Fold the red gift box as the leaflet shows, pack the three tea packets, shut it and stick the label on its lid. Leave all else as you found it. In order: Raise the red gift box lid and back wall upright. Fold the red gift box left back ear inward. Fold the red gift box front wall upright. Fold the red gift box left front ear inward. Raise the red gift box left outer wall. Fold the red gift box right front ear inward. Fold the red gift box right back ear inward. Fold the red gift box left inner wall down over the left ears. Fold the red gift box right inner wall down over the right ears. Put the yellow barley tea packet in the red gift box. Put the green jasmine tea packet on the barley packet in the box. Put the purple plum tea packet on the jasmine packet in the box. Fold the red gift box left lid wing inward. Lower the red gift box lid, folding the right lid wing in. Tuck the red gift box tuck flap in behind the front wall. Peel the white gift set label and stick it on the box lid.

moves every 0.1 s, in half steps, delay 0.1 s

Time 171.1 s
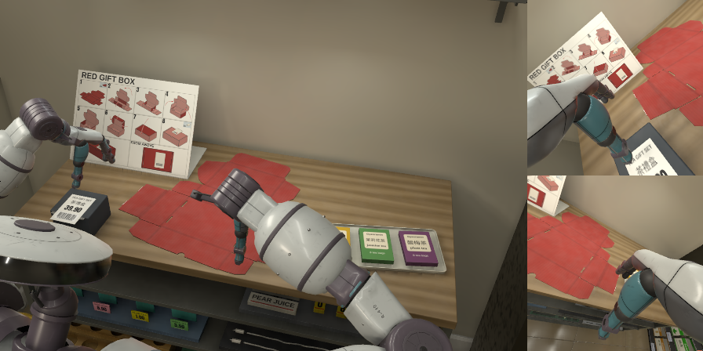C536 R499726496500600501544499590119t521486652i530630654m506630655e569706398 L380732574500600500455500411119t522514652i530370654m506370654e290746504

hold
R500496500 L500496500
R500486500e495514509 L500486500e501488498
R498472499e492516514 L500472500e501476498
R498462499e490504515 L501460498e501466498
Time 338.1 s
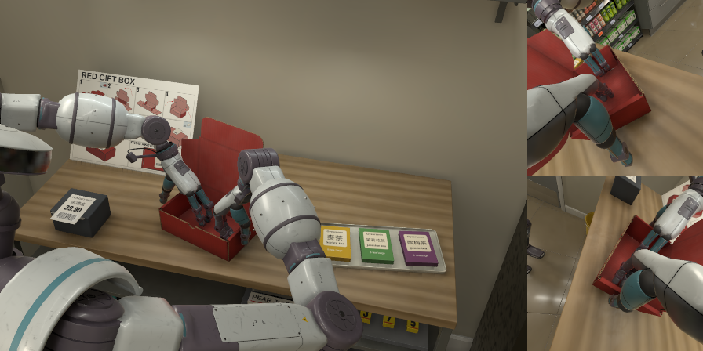C536 R490754527527595484420531551029t521546653i530595655m505596655e535719424 L447758562495600505415493553119t521517651i530367652m506365653e327671547

R504504502498500499500t500503500i500499500m500499500 Lm501516503
Rt500503500i499500500
Rt500503500
Rt500504498i500495500m500497499 Lm501516503
hold
Rt500504498m500496499
R502504501i500495499
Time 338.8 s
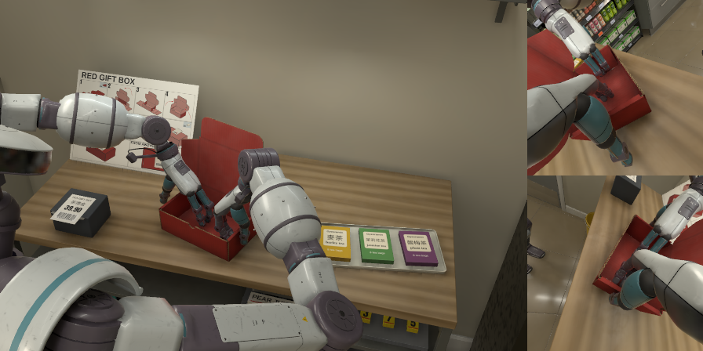C536 R490754527527595483420531551026t522549653i530595655m505596655e535719424 L447758562495600505415493553119t521517651i530367652m506365652e327671547

R502502501t500506498i500494499m500496499 Lm501517503
hold
Rt501507497i500493499m501495499
Rt501508497
R502500501t501509497i500492499m500494499
Rt501510497 Lm501518504
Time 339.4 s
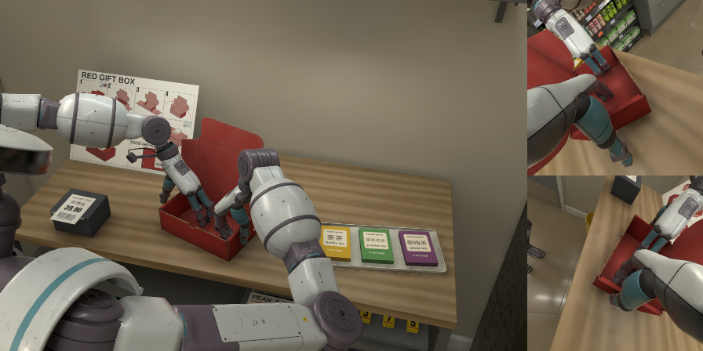C536 R490755527527595483420531551026t522550652i530595654m506596655e535719424 L447758562495600505415493553119t521517651i530367652m506366652e327671547

Ri500491499
Rt501511497i500490499m500493499
Lm501518503
Rt501512495i500489498
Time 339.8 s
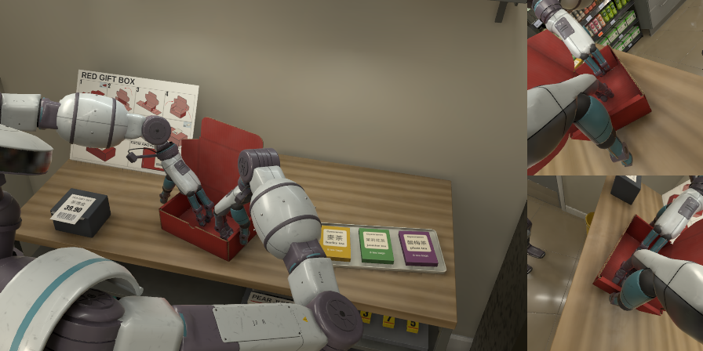C536 R490754527527595483420531551024t522550653i530595655m506596655e535719424 L447758562495600505415493553119t521517651i530367652m506366653e327671547

Rt502513495i500489498m500493498
Rt502514495i500488498
hold
Rt501514495i499488498m500494499
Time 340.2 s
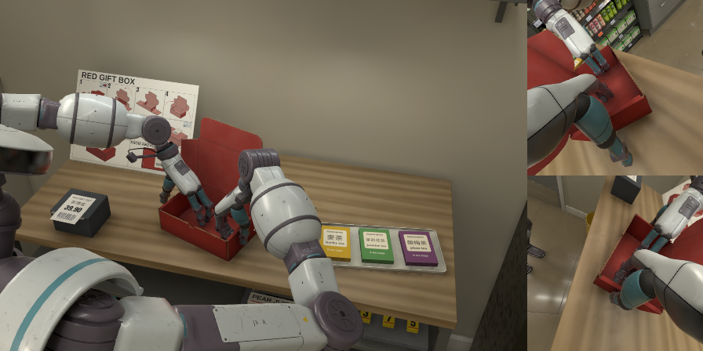C536 R490755527527595483420532551019t522553652i530592654m506593654e535719424 L447758562495600505415493553119t521517651i530367652m506370653e327671547

hold
Rt501514494i499487498m500494499 Lm501510503
Rt502514494i500487497m501494498 Lm500508503
Rt502515493i500487497m501494498 Lm500506503
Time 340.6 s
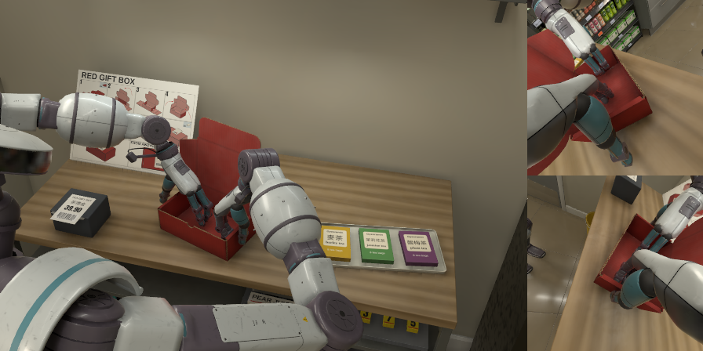C536 R490755527527595483420532551013t522556651i530589654m505590654e535719424 L447757562495600505415493553119t521517651i530367652m507374654e327670547

Rt502516494i500487498m500495499 Lm500504502
Rt502516493i500488497 Lm500503502
Rt502516493i500488497m500496499 Lm500501502
Rt502518492i500488497m500496499 Lm499500502
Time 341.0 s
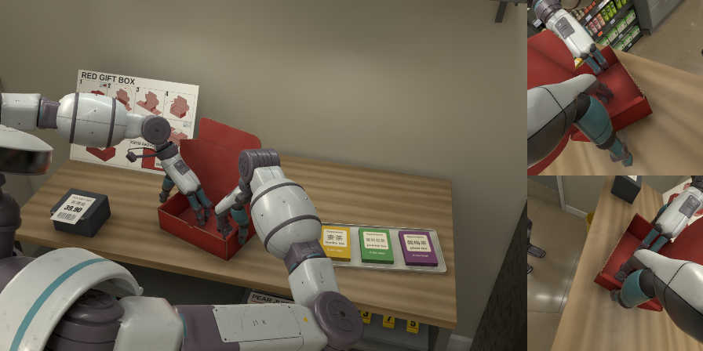C536 R490754527527595483420532551007t522558650i530585653m506586653e535719424 L447757562495600505415493553119t521517651i530367652m507374654e327670547

Rt502519492i500488497 Lm499499502
R498502504t502520491i500487496m500496499 Lm499498501
R501506503t502521490i499486496m500495499 Lm499497501
R504512502t502522490i499485496 Lm499496501
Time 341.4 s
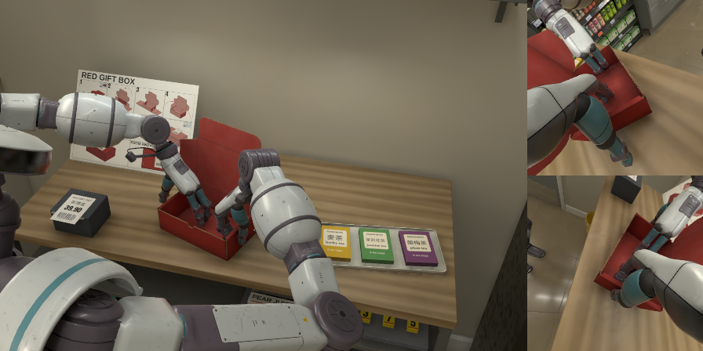C536 R490754527527595483420532551006t522558651i530585653m506585653e535719424 L446757562495600505415493553119t521517651i530367652m506373654e327670547

R504516500 Lm499495501
R506518501t503523489i500484496m500495499 Lm499495501
R506518501t503524488i500483495m500494498 Lm499494500
hold
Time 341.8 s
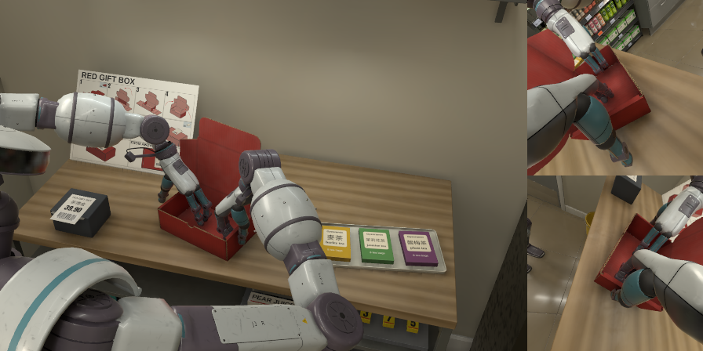C536 R491755527527595484420531551005t522559651i530585653m506585653e535719423 L446757562495600505415493552119t521517651i530367652m506370654e327670547

Rt503525488i500481495m501493498 Lm499493500
Rt503526487
R506520501 Lm499493500
R508528498 Lm499492500
R512534495 Lm500491500
R514540496t504528485m500492498
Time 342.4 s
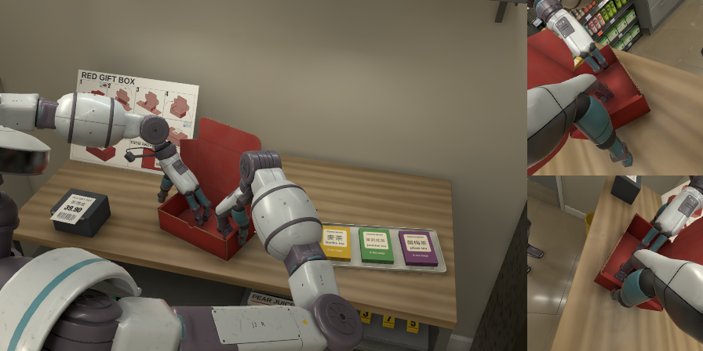C536 R491755527526595485420530551005t522559650i530584653m506585652e535720423 L446757562495600506415493552119t521517651i530367652m505369653e327670547

R515542494 Lm500491500
hold
Lm500491500
hold
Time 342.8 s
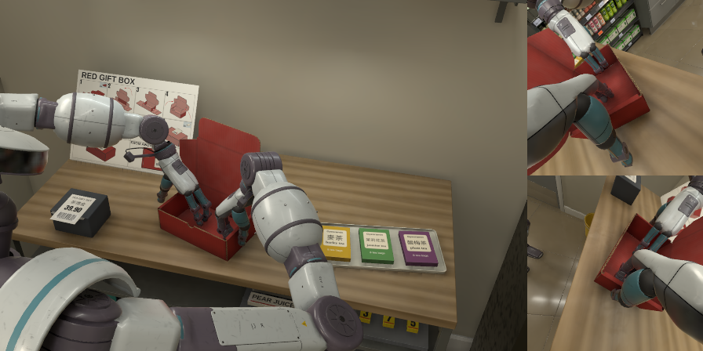C536 R491756527525596485419529551005t522559650i530584653m506584652e535720422 L445757563495600506415493552119t521517651i530367652m505368653e326670547

hold
R513526493t504526487i499484496m500494499 Lm500490500
R511514492t502512495i500493498m500497499 L504526500502502513500m500490499
R508506493t501500500i501500500m500499500 Lm500490499
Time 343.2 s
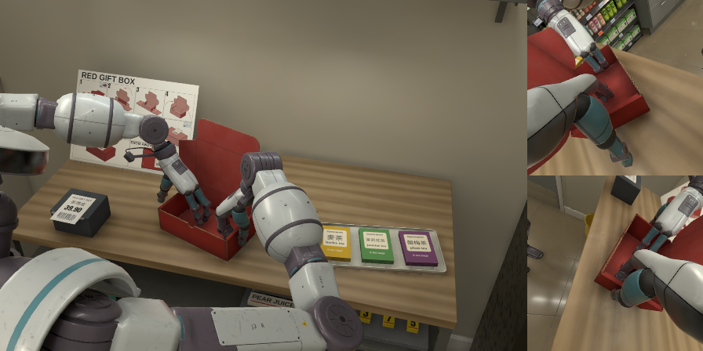C536 R491755526525596485419530551005t522559651i529584653m506585652e535720422 L445757563495600505415493552119t521517651i530367652m506367653e326670547

R506502494t500499500i501500500m501500500
R502500496i500500501m500501500
Rt500500499i500501500
R502502501t500499499i500501500m500502500 Lm498495501
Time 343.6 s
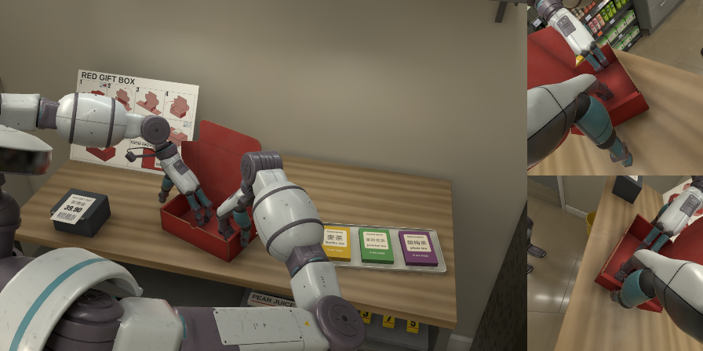C536 R492755525527595483420532551010t521556651i530586654m506586652e536720422 L446758563495600505415493553119t521517651i530367652m507363652e327671547

R502500501500500500500t500493500i500506500m500506501 Lm498496501
R494476499510500510500t500481501i500512500m500510501 Lm498497501
R486450497520502522500t500474502i500515501m500513502 L498520499t500496501i500502501m499502501
R482438495524502527500t500475502i500511501m500512501 L495502502501500510500t500493502i500505502m499508502
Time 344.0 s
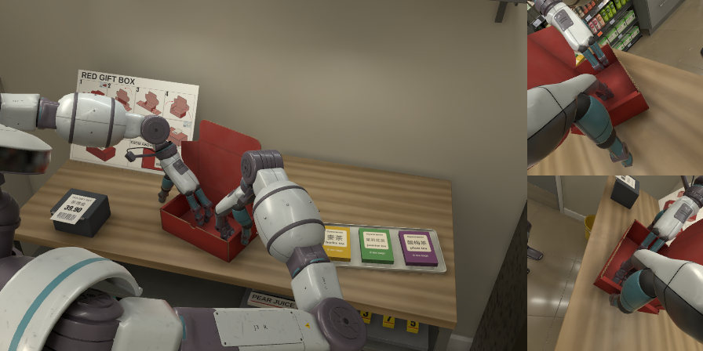C536 R490752525524596486419528552024t521548651i530593654m506592653e536720420 L446758563495600505415493553119t521517651i530367652m507363652e327670547

R484438491527504526500t500488501i500502501m500503501 L492476507501500507500t500491502i500508502m500512502
R504448480523510520500t500493500i500501500m500503500e521500434 L490438510497500501500t500491502i500510502m500515502e485468498
R528460463516518513500t500493500i500504500m500505500 L486408508495502493500i500509501m500510501e469464494
R551474448511526506500t500490500i500509500m500509500 L480402503494504490500i500509500m500509500e461472492
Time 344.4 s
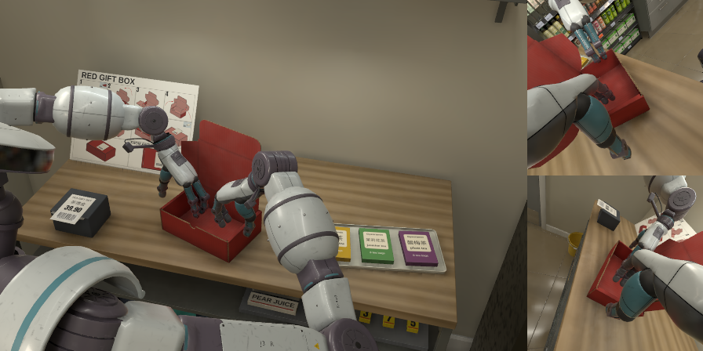C536 R489738523506600505420502560057t521525653i530602655m506602654e540721409 L444749564496600503416495553109t521506653i530378655m506376654e324668546

R569486445506532501500t500489500i500511500m500511500 L471410502494508490500t500498500i500509500m500510500e459480491
R582494456504536500500t500489500i500511500m500511500 L457420513498514487500t500495500i500509500m500510500e449488488
R582500472502538501500t500489500i500510500m500511500 L440432526501522487500t500492500i500510500m500511500e446494486
R577504488502538501500t500489500i500510500m500511500 L428440535501526487500t500490500i500511500m500511500e449500485
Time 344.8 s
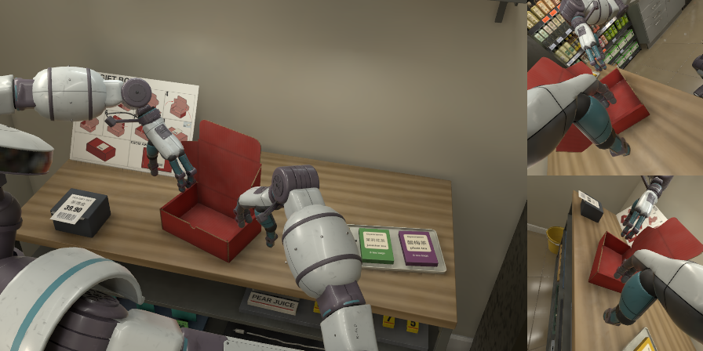C536 R504735512507599508437498577084t521512653i530616655m506616655e546717389 L437729566505600502420503560092t522501654i530390655m506389655e314663544

R575504500502536501500t500489500i500509500m500511500 L426444543501526487500t500490500i500510500m500511500e459498487
R572508510500536500500t500489500i500510498m500510499 L426452551501526487500t500490500i500504500m500505500
R573512517500538500500t500489500i500509496m500510497 L432458554498524487500t500490500i500503500m500504500
R575520526500538500500t500489499i500510494m500510495 L441470549497520489500t500501500i500502500m500501500
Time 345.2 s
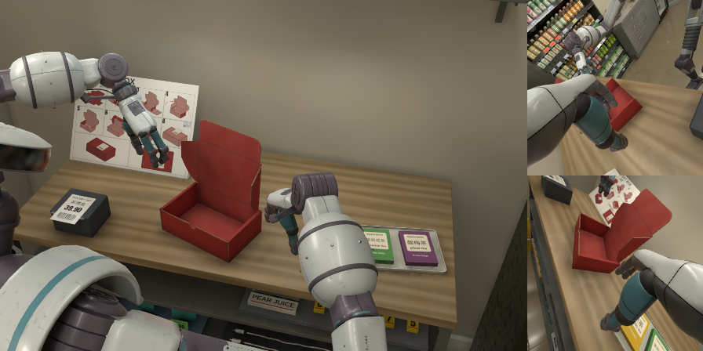C536 R520736513508599507461497592112t521497653i530629654m506630654e547713380 L421717575517599502434510575068t522489654i530400655m506400655e304662541

R579520535501538498500t500490498i499510494m500511494 L454478541499516493500t500494499i500508499m500505499e494500499
R582522541501536498500t500490496i500514491m500511493 L473490524499510497500t500499500i500501500m500501500e498492499
R582528545501534498500i500508495 Lt500496500i500498500e504500502
R584526551502534496500i500503498m500502499 Lt500498500
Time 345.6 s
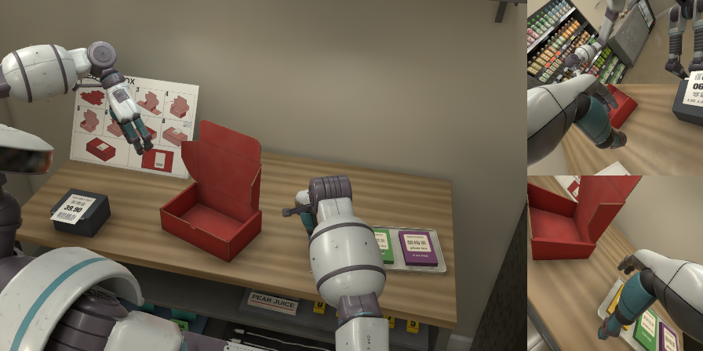C536 R538740520508600505487497599119t521484650i530643646m506643646e547716382 L413712582523597499443514581061t522484653i530404655m506403654e302663540

R577534552499530497500i500498501m500499501
R565526547499524497500m500497502
R549524536502518496500i500497501
R525514521i500497502m500497502
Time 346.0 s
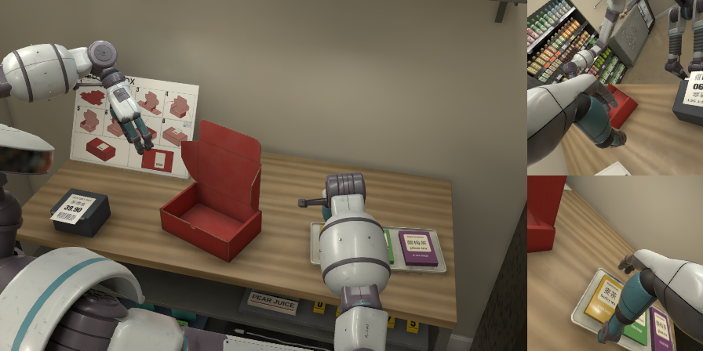C536 R553746530509600502508497600119t521481649i530643646m506643647e545718391 L414713582522598499443514581060t522482653i530402655m506402655e302663540

Ri500497502m500497502
Ri500497502m500497502
Ri500497502m500497502
hold
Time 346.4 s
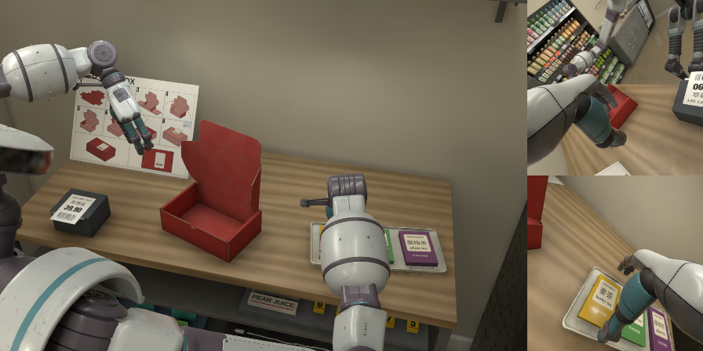C536 R555747531510599503510496599119t521482649i530639648m506640649e544719393 L413712582522598499443514581060t522482653i530402655m506402655e302663541

Ri500497502m500497502
Ri500497502
Rm500498501 L499500502
hold
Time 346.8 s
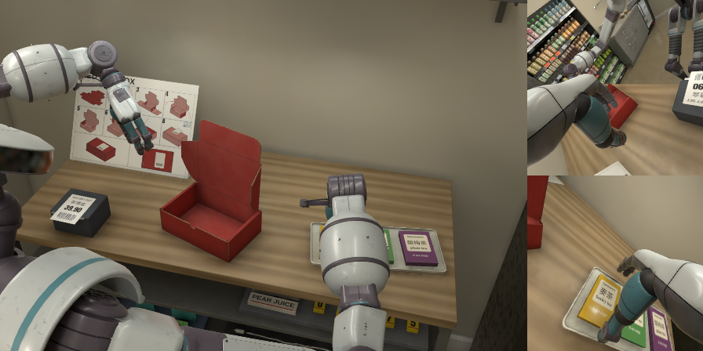C536 R555747531511599503510496599119t521482649i530636650m506636651e544719393 L414713582522598499443514581060t522482653i530402655m506402655e302663541

hold
hold
R500526509500504500500
R498548515500506500500
R496550511500504500500 L502502501
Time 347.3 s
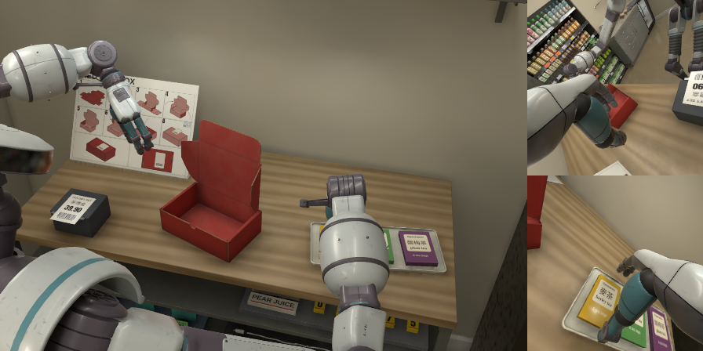C536 R555749532511599503511496599119t521482649i530635651m506636651e544720394 L413712582522598499443514581060t522482653i530402655m506402655e303663541

R500536504500502500500
R501532498
R501528498
R500518500
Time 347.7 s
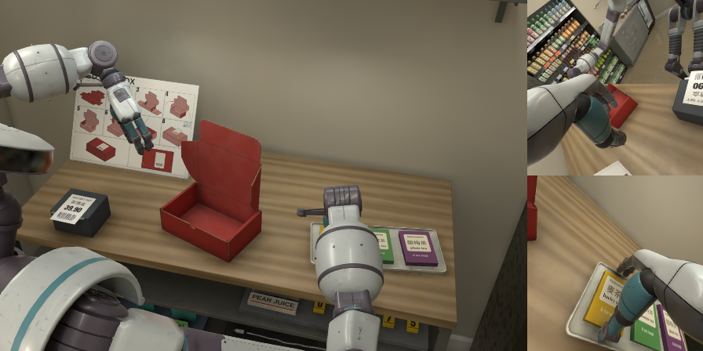C536 R555757533510599502513497599119t521482649i530635651m506636651e542724394 L414713582522598499443514581060t522482653i530402655m506402655e303664541

R498512499
Rm500500501
R500510500t501499500
hold
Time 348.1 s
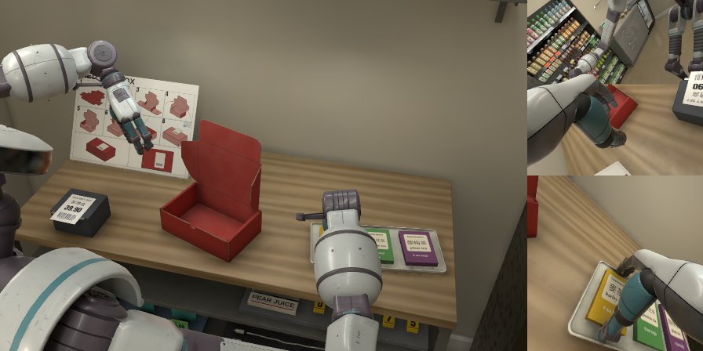C536 R555759533511599504513495599119t521482649i530635651m505636651e541725393 L413713582522598499443514581060t522482653i530402655m506402655e303664541

Rt501502501i500496502m500498502
Rt500505503i500493504m500494503
Rt500508504i500490504m500491503
Rt500510503i500488502m500488502
Rt500501500i500497501m501487502
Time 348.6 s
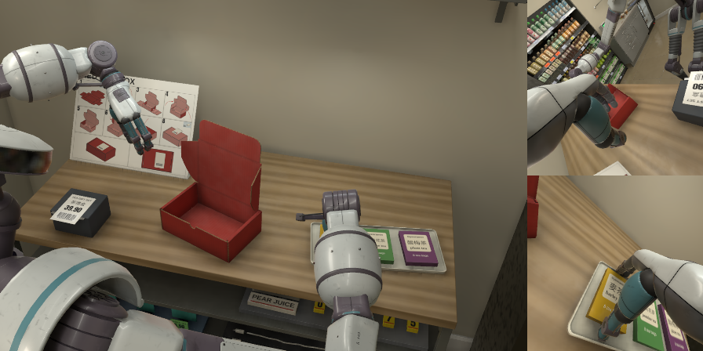C536 R555759534511599505513494599119t521485651i530629654m505634653e541725393 L413713582522598499443514581060t522482653i530402655m506402655e303664541

Ri500502500
Rt500499500
Rt500503501i500496501m500499500
Rt500510503i500492502m500499500
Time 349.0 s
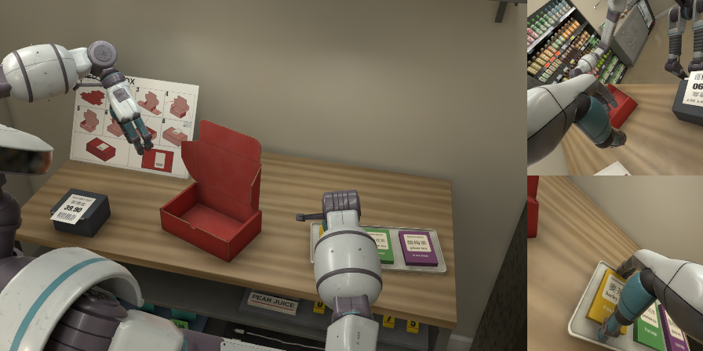C536 R555759533511599504513494599119t521483651i530629654m506626654e541725393 L413713582522598499443514581060t522482653i530402655m506402655e303664541

Rt500517504i500489503m500497501
Rt500518504m500495501
hold
Rt501515504i500490503
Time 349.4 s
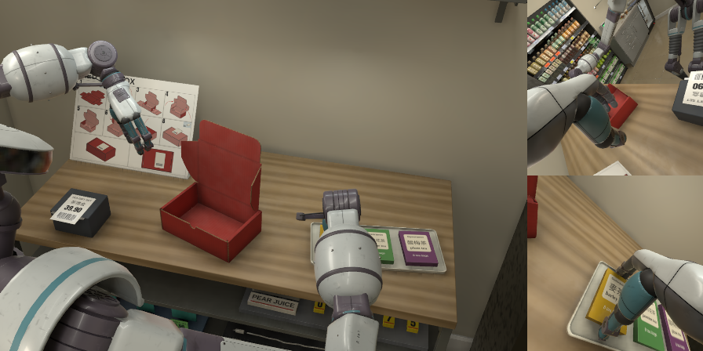C536 R555759534511599504513495599119t521485651i529627654m506627654e541725394 L413713582522598499443514581060t522482653i530402655m506402655e303664541

hold
hold
hold
R501488498e507486504
R497462496
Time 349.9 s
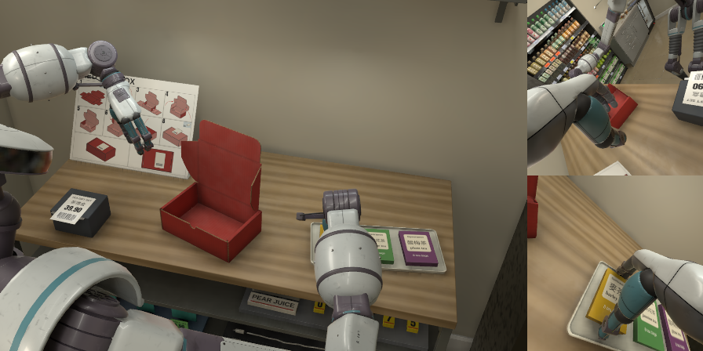C536 R555759534511599504513495599119t521486652i530627654m506627654e541725394 L413713582522598499443514581060t522482653i530402655m506402655e303664541

R483434486
R461422472498498499500
R443432459498488499500
R433448452499476502500
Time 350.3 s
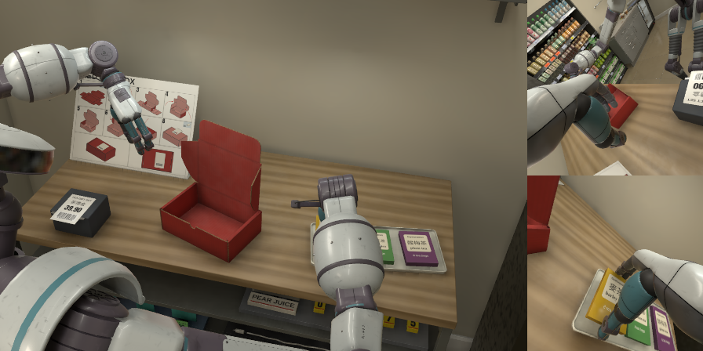C536 R551748530511599503513496599119t522485652i530627655m506627654e544720392 L414713582522598499443514581060t522482653i530402655m506402655e303664541

R431468448499466502500
R430480450499462502500
R426486452499462502500
R424488456498462504500
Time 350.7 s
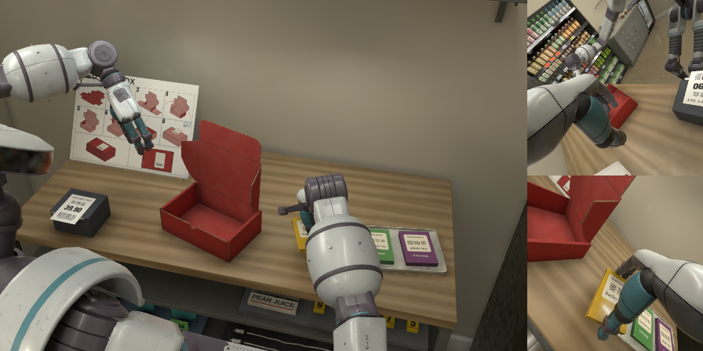C536 R536739520511599505490496599119t522485652i530627655m506627654e546716383 L414713582522598499443514581060t522482653i530402655m506402655e303664541

R427490462496462503500
R431490471497462501500e504488493
R434492479497460501500
R434492484496460503500
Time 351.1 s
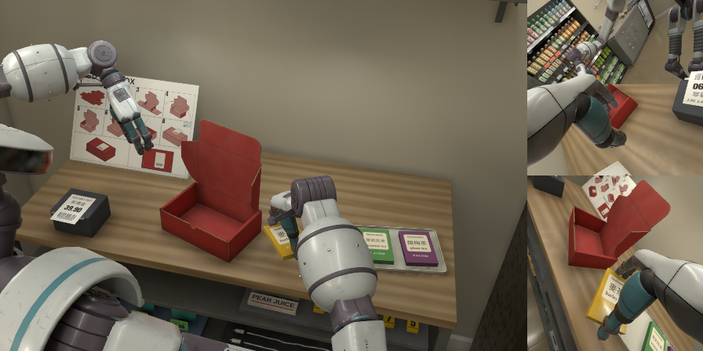C536 R519736511510599508460497592119t522485652i530627655m506627654e547714378 L413713582522598499443514581060t522482653i530402655m506402655e303663541

R424494492496462503500
R416492506499464502500
R411494524499468502500
R411494542499472502500
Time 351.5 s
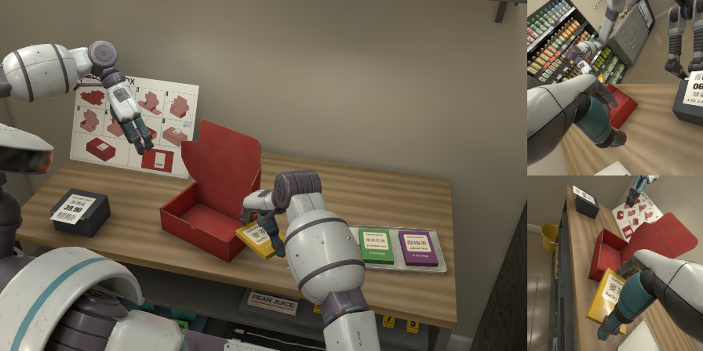C536 R502735511507599509436498577119t522485652i530627655m506627654e547716384 L414713582522598499443514581060t522482653i530402655m506402655e303663541

R416498556499476502500
R425500566499482502500
R429504570500486500500
R433506572500490500500
